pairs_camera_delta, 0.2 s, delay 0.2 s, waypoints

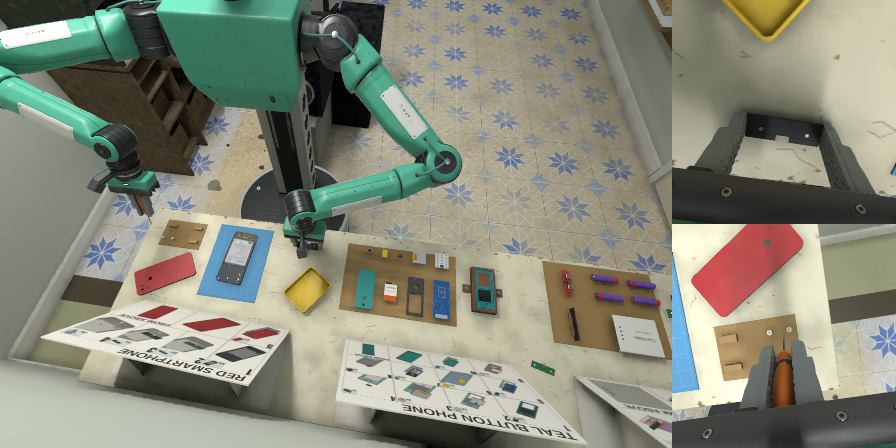R -526 -36 933, -3 74 67, -99 -12 8, 15. L -84 61 1012, 2 47 88, -99 -14 9, 65. Base. Camera 1751, -2 -48 -88

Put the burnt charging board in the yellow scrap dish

R: position x=-1 y=+0 z=+0 rotation rx=+0.0 ry=+0.0 rz=+0.0 grip=-15 | L: position x=+0 y=+2 z=+4 rotation rx=-0.1 ry=+0.0 rz=+0.0 grip=-5
